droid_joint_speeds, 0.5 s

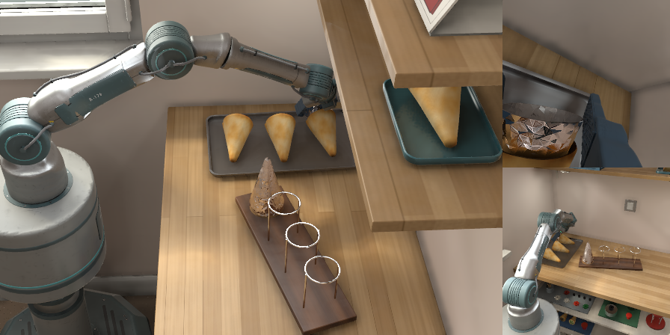R joints 7 56 59 51 51 60, 850 45 76, 43 55 -71, 90 -23 36, 82. Torso joints 125. Base. Camera 149 -1480 1291, 22 72 -66, 96 -29 0

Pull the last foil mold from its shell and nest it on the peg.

[0.03, 0.02, -0.01, 0.67, 0.30, -0.16, 0.10, 0.000, 0.000, 0.000, 0.000]
